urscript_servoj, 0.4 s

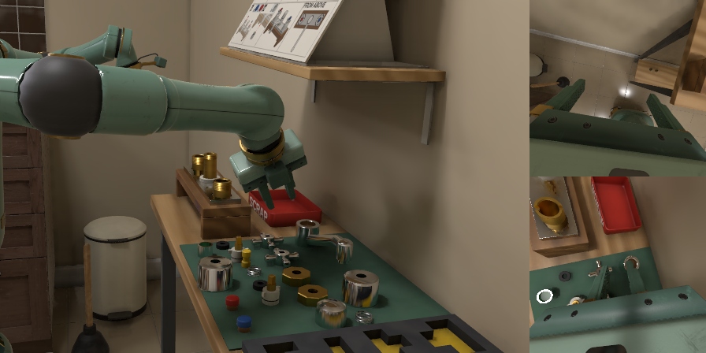R joints 109 59 -103 92 -86 53 -81, 626 -261 95, 40 48 -78, 90 -6 43, 30. L joints 73 68 -48 129 113 -117 -87, 473 308 120, 34 0 -94, 0 -100 0, 110. Torso joints 227. Base. Camera 298 -1183 385, 30 92 -25, 95 -30 4
servoj([1.9009, 1.0223, -1.7918, 1.6079, -1.5012, 0.9284, -1.4172]) # right
rq_move(185) # right
servoj([1.2686, 1.1952, -0.8356, 2.2589, 1.9718, -2.0497, -1.5200]) # left
rq_move(0) # left
set_torso([0.227])
set_base([0.000, 0.000, 0.0000])

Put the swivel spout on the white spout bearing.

servoj([1.7823, 0.8937, -1.7329, 1.2098, -1.3050, 1.1067, -2.0989]) # right
servoj([1.2694, 1.1952, -0.8361, 2.2593, 1.9725, -2.0509, -1.5188]) # left
